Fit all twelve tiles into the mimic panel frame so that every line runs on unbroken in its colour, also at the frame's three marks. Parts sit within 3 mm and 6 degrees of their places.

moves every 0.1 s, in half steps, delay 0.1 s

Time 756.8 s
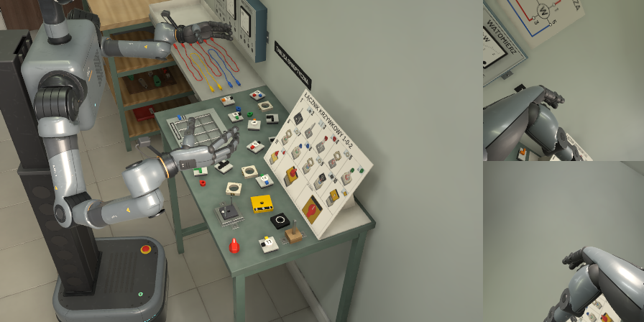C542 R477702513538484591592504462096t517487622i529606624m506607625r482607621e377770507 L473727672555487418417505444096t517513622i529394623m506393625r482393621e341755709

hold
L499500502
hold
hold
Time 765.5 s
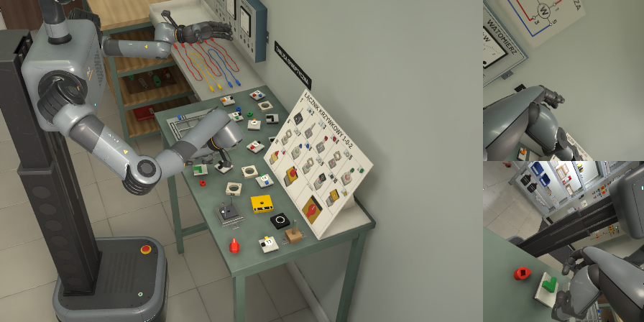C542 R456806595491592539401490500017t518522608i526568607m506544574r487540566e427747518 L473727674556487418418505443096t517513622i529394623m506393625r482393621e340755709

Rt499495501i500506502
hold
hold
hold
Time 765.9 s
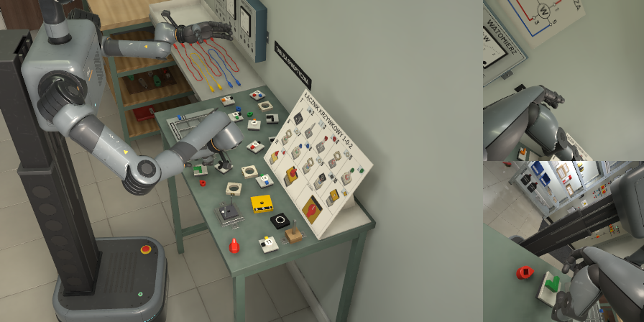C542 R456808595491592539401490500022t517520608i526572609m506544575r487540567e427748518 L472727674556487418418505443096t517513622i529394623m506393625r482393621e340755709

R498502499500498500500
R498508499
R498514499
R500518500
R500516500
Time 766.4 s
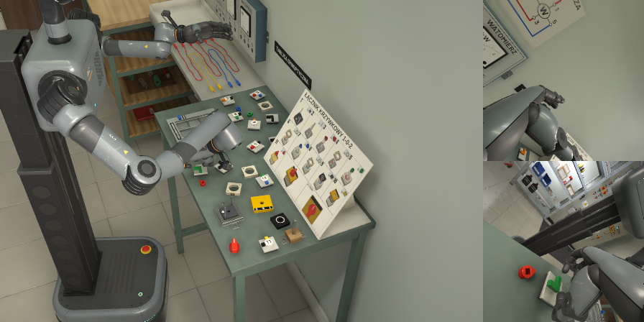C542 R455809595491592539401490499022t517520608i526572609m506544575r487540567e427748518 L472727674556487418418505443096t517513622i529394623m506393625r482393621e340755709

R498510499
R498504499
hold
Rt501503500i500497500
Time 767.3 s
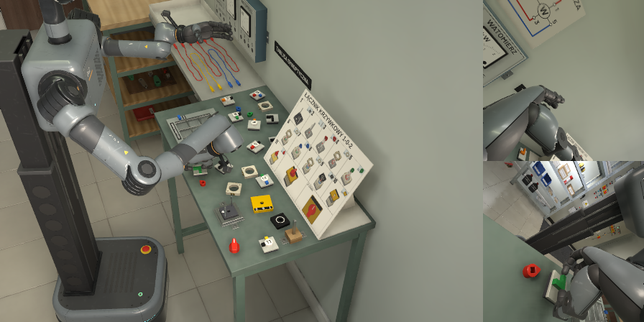C542 R455812595491592539400490499015t517524607i526567609m506544575r487540567e426749519 L472727674556487418418505443096t517513622i529394623m506393625r482393621e340755709

Rt501498500i500499499
Rt501501499i500497498m500500498r500500499
Rt501504498i500496497m500500497r500500497
Rt501505499i500495498
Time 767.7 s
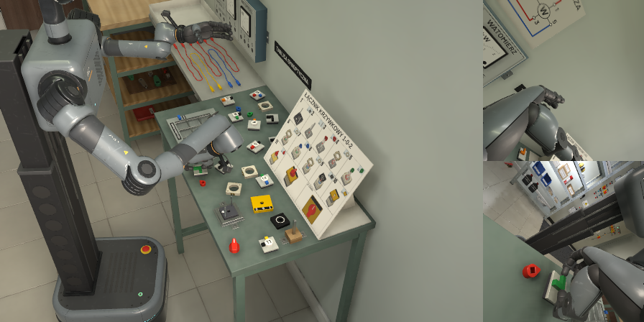C542 R455812595491592539401490499014t517524607i526565609m506544574r487540566e426749519 L472727674556487418418505443096t517513622i529394623m506393625r482393621e340755709

Rt500506499i499494498m500500497r500500497
Rm500500497r500500497
Ri499493498m500500497r500500497
Rt501505498m500500497r500500497
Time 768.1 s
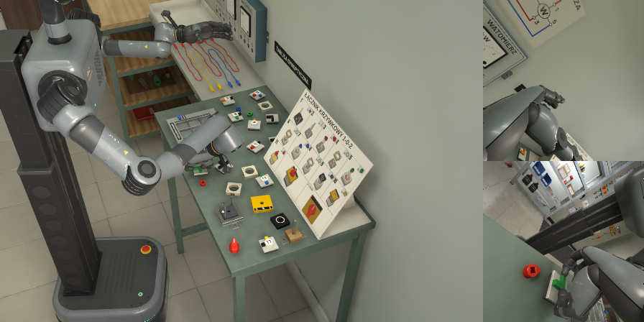C542 R455812595491592539401490499012t516526608i526565609m506544571r487540562e426749519 L472727674556487418418505443096t517513622i529394623m506393625r482393621e340755709

hold
Rm500500497r500501497
R500492500
R501482503m500500497r500501498
R501468507500506500500
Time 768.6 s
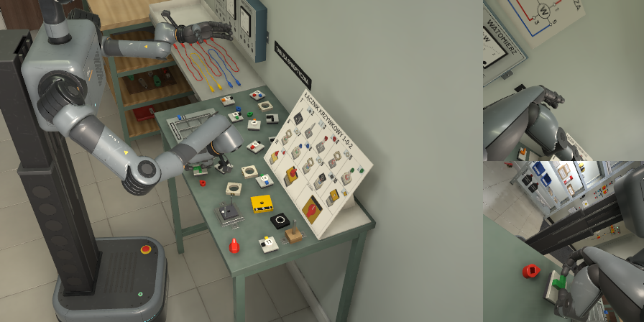C542 R455811595490592539401490499012t516526607i526565610m506544567r487541558e426749519 L472727674556487418418505443096t517513622i529394623m506393625r482393621e340755709

R501458512500514500500m500500497r500501499e502486486
R502462519500522500500e499488484
R505470527500530500500
R505480531500534500500
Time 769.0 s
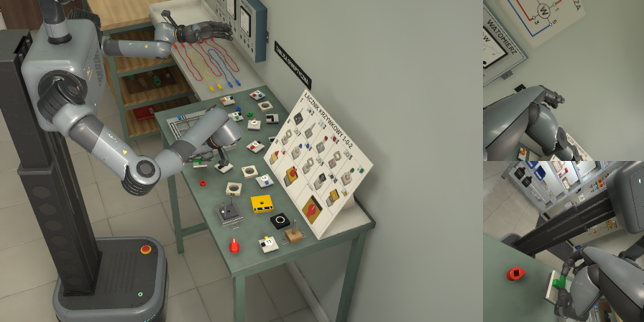C542 R456803598494592539401490509012t516526607i526565610m506544564r487542557e427747516 L472727674556487418418505443096t517513622i529394623m506393625r482393621e340755709

R505486531500536500500
R503490532502536501500
R505492533503536499500
R505494531501536498500
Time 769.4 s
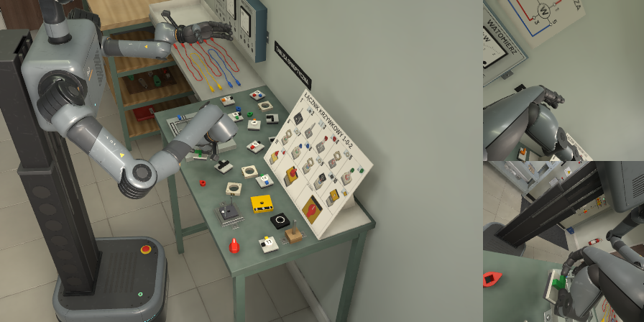C542 R457800605504592539407490535012t516526607i526565610m506544563r487542557e424748514 L473727674556487418418505443096t517513622i529394623m506393625r482393621e340755709

R505494531500536500500
R505496531500534500500
R505498533501534498500
R503498532501536498500
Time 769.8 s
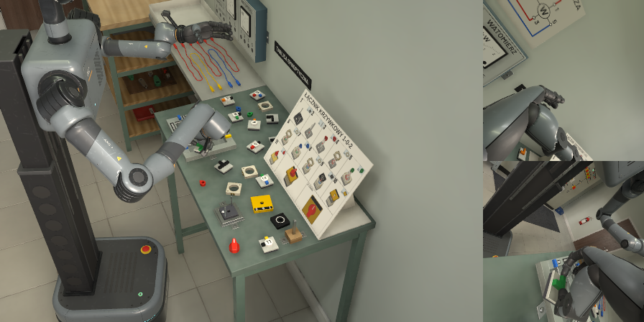C542 R459799613516592535421490561012t516526607i526565610m506544563r487542557e421751513 L472727674556487418418505443096t517513622i529394623m506393625r482393621e340755709

R503498532500536500500
R505500533500534500500e493508501
R505500533501534498500
R505502531501536498500
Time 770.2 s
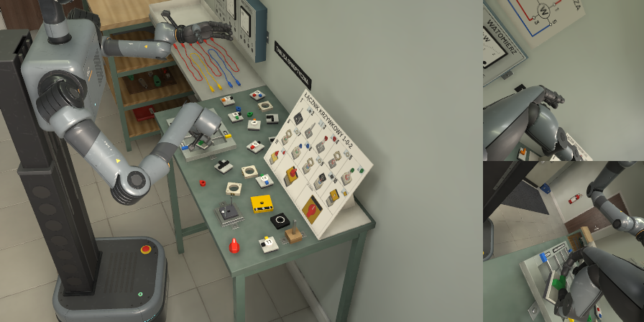C542 R460799619523592530438490578012t516526607i526565610m506544563r487542557e419753513 L472727674556487418418505443096t517513622i529394623m506393625r482393621e340755709

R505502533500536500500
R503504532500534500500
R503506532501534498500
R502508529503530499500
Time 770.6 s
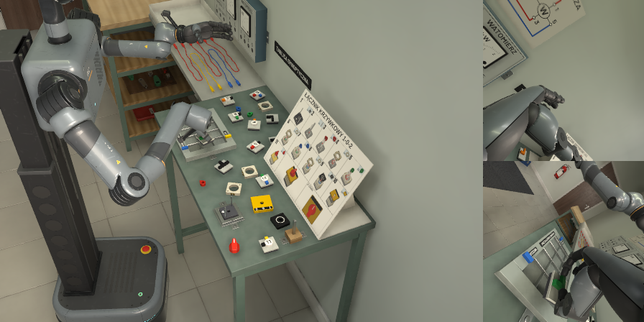C542 R462799626531592523461491591012t516526607i526565610m506544563r487542557e417757516 L472727674556487418418505443096t517513622i529394623m506393625r482393621e340755709

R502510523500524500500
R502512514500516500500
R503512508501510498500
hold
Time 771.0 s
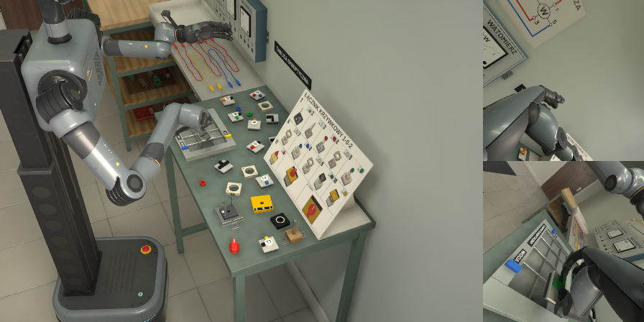C542 R463801631534592517478490597012t516526607i526565610m506544563r487542557e413763521 L472727674556487418418505443096t517513622i529394623m506393625r482393621e340755709

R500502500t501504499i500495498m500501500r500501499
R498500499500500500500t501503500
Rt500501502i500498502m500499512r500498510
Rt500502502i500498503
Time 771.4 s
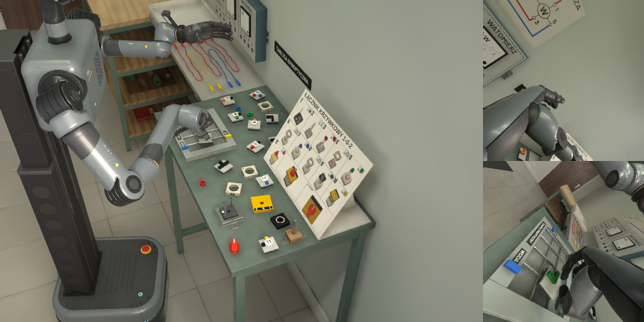C542 R463802631535592517480490597002t518532606i525556606m506545564r486543556e412764522 L472727674556487418418505443096t517513622i529394623m506393625r482393621e340755709

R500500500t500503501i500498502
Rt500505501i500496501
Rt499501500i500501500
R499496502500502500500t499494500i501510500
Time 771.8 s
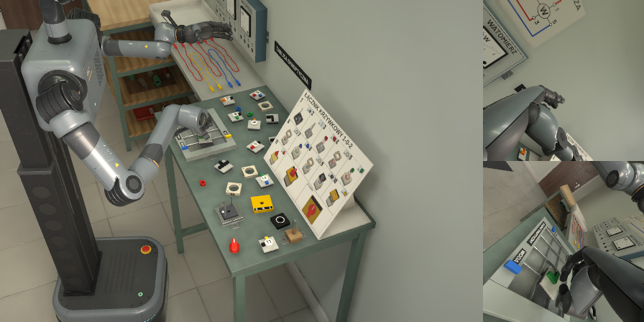C542 R463802631535592517480490597000t518535607i525554609m506543575r487540567e412764522 L472727674556487418418505443096t517513622i529394623m506393625r482393621e340755709

R498492504500506500500t500488501i502516500
R498490508500512500500t500486501i502517500
R499494513502518501500
R500500515502520501500t500494499
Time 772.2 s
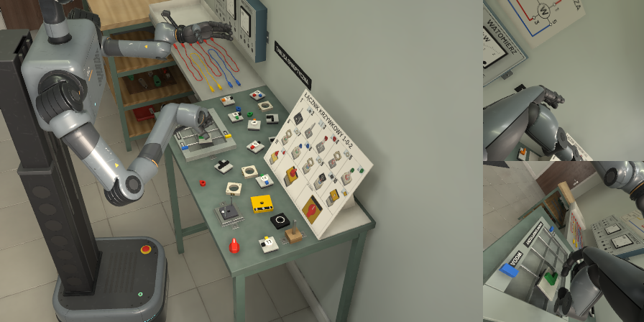C542 R463801632536592515485490598013t517526608i526567609m506544575r487540567e411765523 L472727674556487418418505443096t517513622i529394623m506393625r482393621e340755709

R500504515502522501500t500498499i500501500
R499506513500518500500
R498508508500510500500
R498508504500504500500
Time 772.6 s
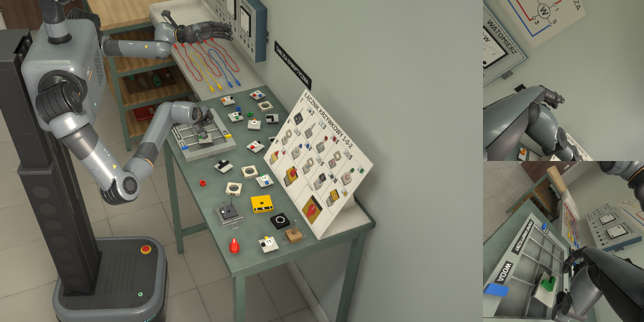C542 R463802635537592510500489599021t517520608i526572609m506544575r487540567e407770528 L472727674556487418418505443096t517513622i529394623m506393625r482393621e340755709

hold
hold
R500504500498502499500
R499510502
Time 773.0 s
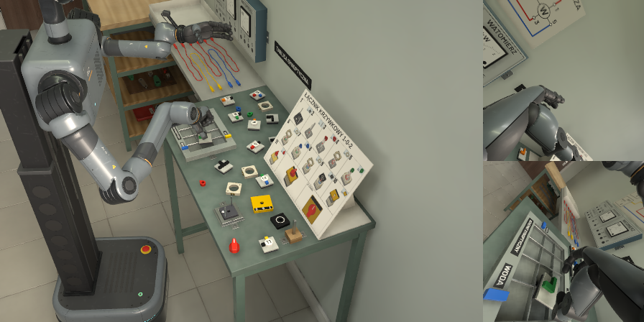C542 R462803635537593510502489599021t517520607i526572609m506544575r487540567e406771529 L472727674556487418418505443096t517513622i529394623m506393625r482393621e340755709

R499520502498500499500
R500528500
R500524500
R500514500
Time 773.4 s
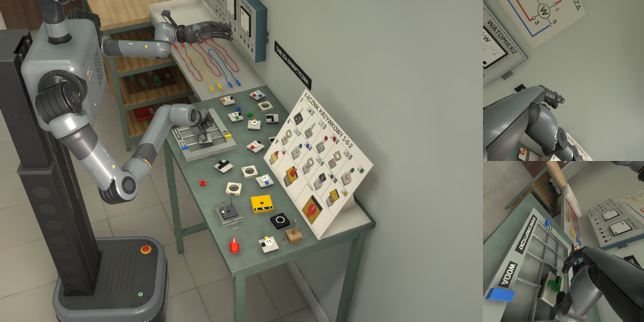C542 R462807635537592508502490599021t517520607i526572609m506544575r487540567e405771530 L472727674556487418418505443096t517513622i529394623m506393625r482393621e340755709

hold
hold
Rt500502500i500497500
Rt500505500i499495500
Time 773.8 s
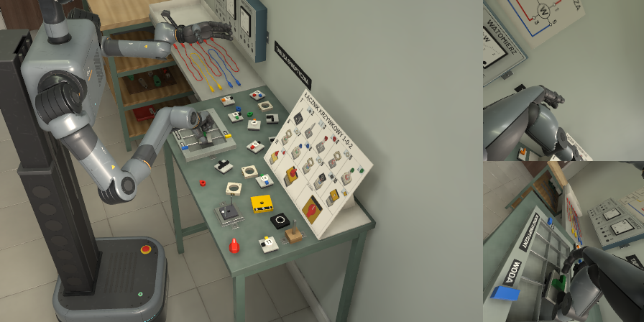C542 R462808635537592508502490599021t517521607i526572609m506544575r487540567e405772530 L472727674556487418418505443096t517513622i529394623m506393625r482393621e340755709

hold
Ri499495500
Ri500495500
Rt501502501i500495500
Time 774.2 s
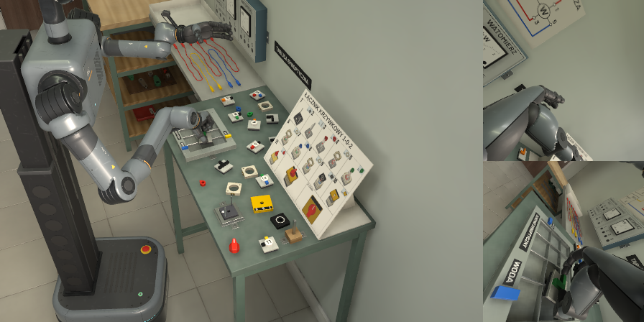C542 R462808635537592508502490599014t517525607i526567609m506544575r487540567e405772530 L472727674556487418418505443096t517513622i529394623m506393625r482393621e340755709

Rt501499500i500499499m500500499
Rt501502499i500497498m500500497r500500498
Rt501504498i500495497r500500497
Rm500500497
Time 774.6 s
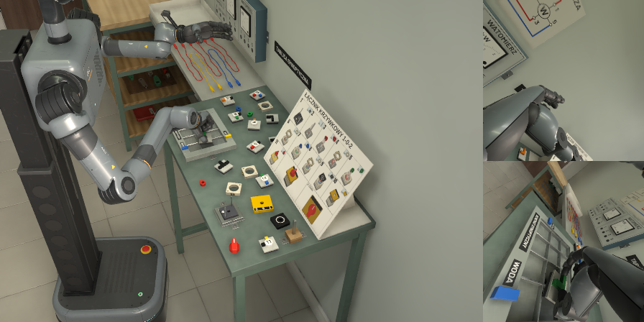C542 R463808635537592508502490599012t517526607i526565609m506544573r487540565e405772530 L472727674556487418418505443096t517513622i529394623m506393625r482393621e340755709

Rt500504499i499494498m500500497r500500497
Rt500501500i500496499m500500497r500500497
Rm500500497
Rm500500497r500500497
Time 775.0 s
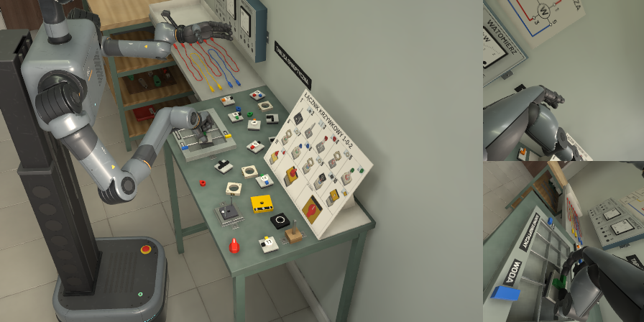C542 R462808635537592508502490599012t517526607i526565609m506544570r487540562e405772530 L472727674556487418418505443096t517513622i529394623m506393625r482393621e340755709

R500494500r500501498
R500484500
R502474496500496500500
R502468492498490499500
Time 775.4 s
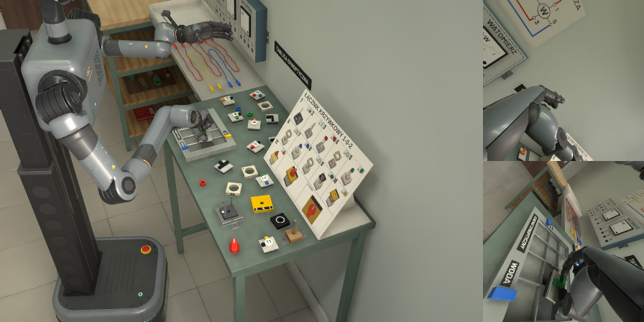C542 R462805635537592509501490600012t517526607i526565609m506544567r487541560e406771529 L472727674556487418418505443096t517513622i529394623m506393625r482393621e340755709

R502476486498482499500
R504486482500476500500
R504496482500476500500
R502500486498480499500
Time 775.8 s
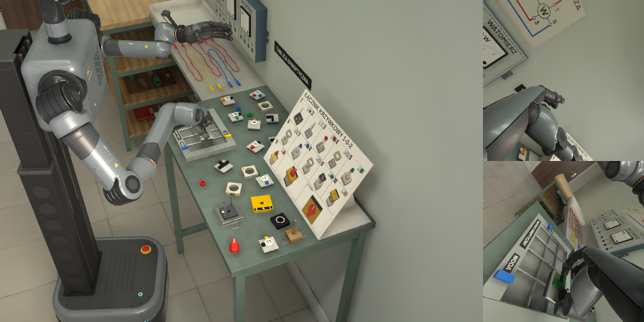C542 R463802632536592514485491599012t517526607i526565609m506544567r487541560e412765523 L472727674556487418418505443096t517513622i529394623m506393625r482393621e340755709

R502504492498486499500
R502504496500492500500
R501502498500496500500
R499500497
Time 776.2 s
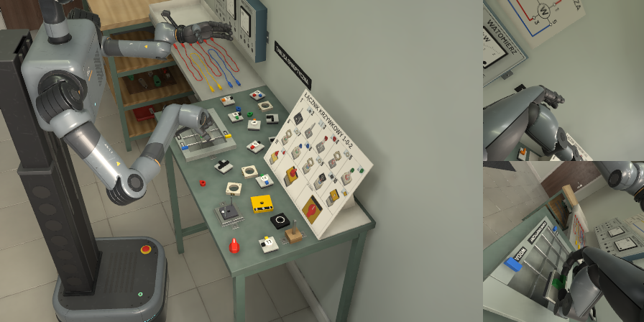C542 R463803631536592516478492597012t517526607i526565609m506544567r487541560e414763522 L472727674556487418418505443096t517513622i529394623m506393625r482393621e340755709

hold
hold
R500506500498502499500
R500514500
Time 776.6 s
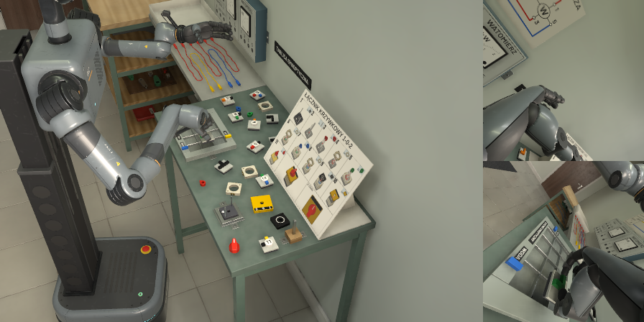C542 R463803631536592516478492597012t517526607i526565609m506544567r487541560e414763521 L472727674556487418418505443096t517513622i529394623m506393625r482393621e340755709

R500518500498502499500
R500520500
R500518500
R500516500
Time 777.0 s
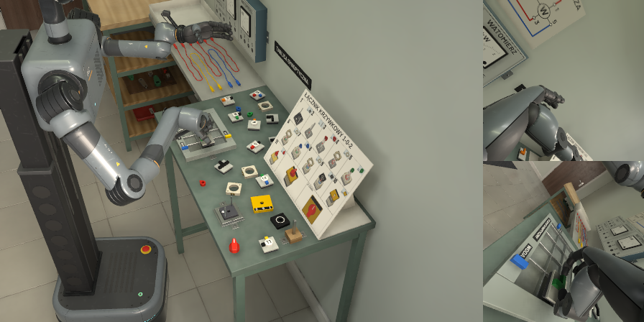C542 R463807631536592514479493598012t517526607i526565609m506544567r487541560e413764522 L472727674556487418418505443096t517513622i529394623m506393625r482393621e340755709

R500514500
R500512500
R498512499
R498512499
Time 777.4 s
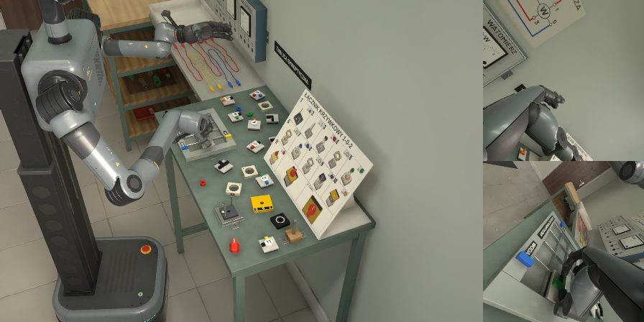C542 R463810631536592514479493598012t517526607i526565609m506544567r487541560e412765523 L472727674556487418418505443096t517513622i529394623m506393625r482393621e340755709

hold
R499502502
hold
hold
R500494500t501502499i500495498
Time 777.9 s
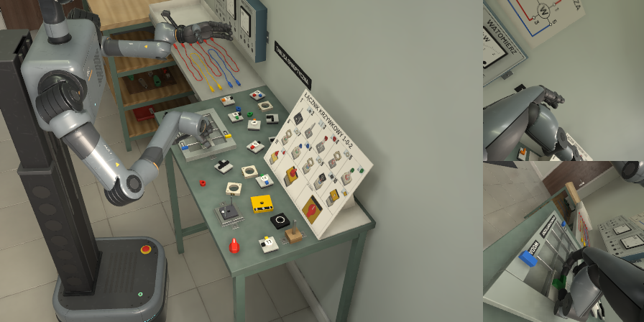C542 R463811631536592514479493598012t517526607i526565609m506544567r487541560e412765523 L472727674556487418418505443096t517513622i529394623m506393625r482393621e340755709

R500486500t501503499m500501498r500501499
R502478501r500501498
R500474500t500501499i500497499r500501499
R501476498m500500501
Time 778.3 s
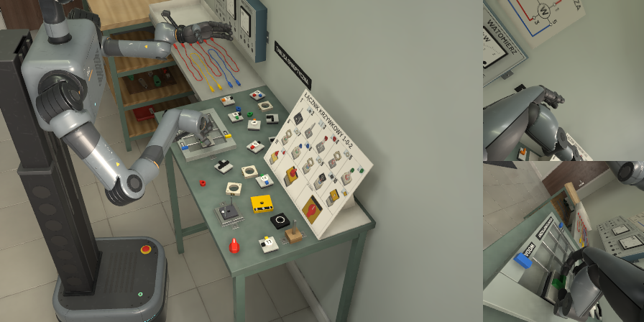C542 R463808631536592514479493598012t517526607i526565609m506545566r487542558e412764523 L472727674556487418418505443096t517513622i529394623m506393625r482393621e340755709

R501482498r500499501
R500490500i500496499
hold
hold
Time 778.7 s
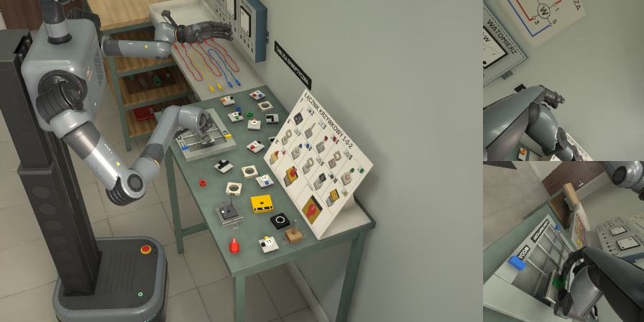C542 R463804631536592514479493598012t517526607i526565609m506544567r487541559e413763522 L472727674556487418418505443096t517513622i529394623m506393625r482393621e340755709

hold
R501500498502498501500
hold
R501506498
R500514500501500503500
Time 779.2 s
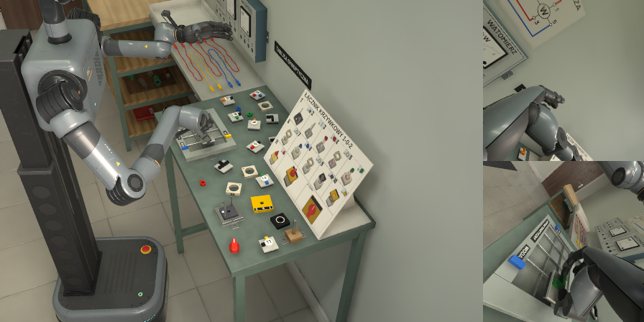C542 R463805630536592515478492597012t517526607i526565610m506544567r487541559e413763522 L472727674556487418418505443096t517513622i529394623m506393625r482393621e340755709

R498518499
R498516499500500500500
R500514500
R500512500
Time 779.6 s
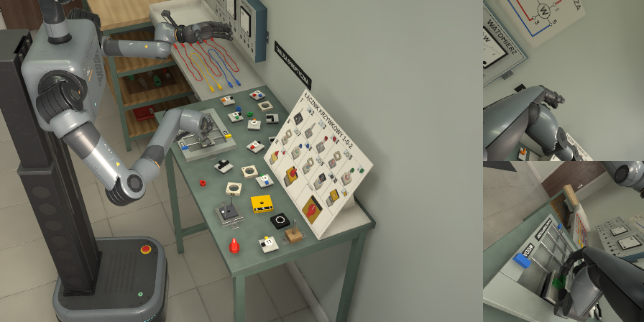C542 R463808630535592516479492597012t517526607i526565610m506544567r487541559e413764522 L472727674556487418418505443096t517513622i529394623m506393625r482393621e340755709

R500512500
R500514500
Ri500496498r500500501
Rm500500501
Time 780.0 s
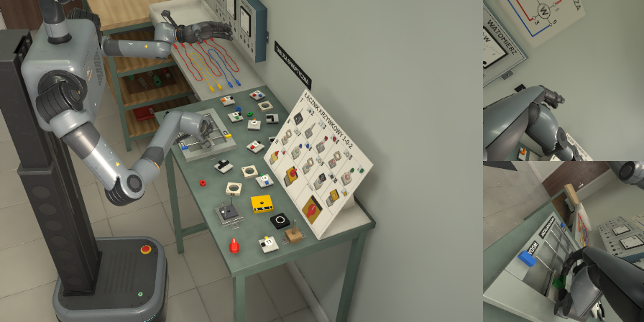C542 R463811631535592515479492597012t516526607i526565610m506544567r487541559e412764522 L472727674556487418418505443096t517513622i529394623m506393625r482393621e340755709

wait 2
Ri500498499
Rt500501500i500500501m500500499
Rt500499500i500501500
Rt500498500i500502500
R500500500t500497500i500502499
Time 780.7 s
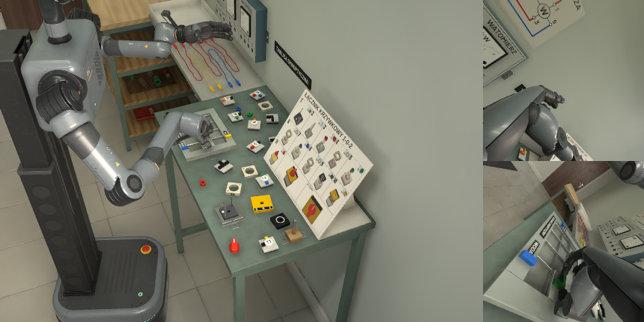C542 R463811630535592516479492597013t516526607i526566610m506544567r487541560e412764522 L472727674556487418418505443096t517513622i529394623m506393625r482393621e340755709

Rt500496501i500503500
Rt500497500
Ri500502500m500500501
hold
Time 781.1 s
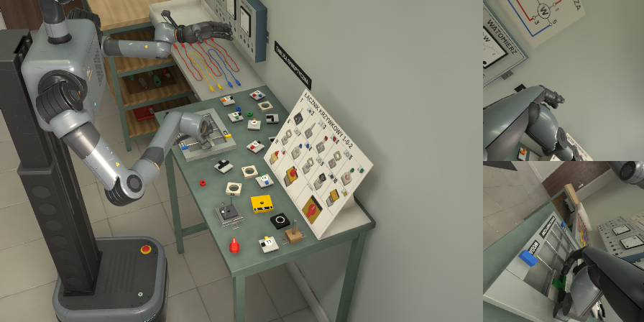C542 R463811631535592516479492597018t516522607i526569610m506544567r487541560e412764522 L472727674556487418418505443096t517513622i529394623m506393625r482393621e340755709

R500498500m500500503r500499502
R500490500t501501500m500499504r500499504
R500480500m500499505r500499504
R504468491500502500500m500500504r500500504
